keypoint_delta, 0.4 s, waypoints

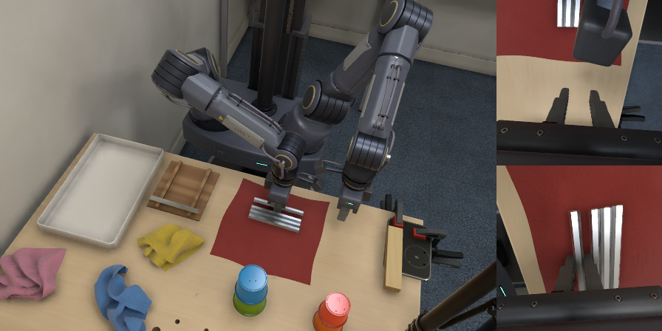R 139 973 680, 0 100 0, -31 0 -95, 13. L 291 896 619, 0 100 0, 31 0 95, 30. Base. Camera 988, 4 76 64, 100 -6 0

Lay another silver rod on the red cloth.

R500497498499501497502501506 L500500500500500500500500500
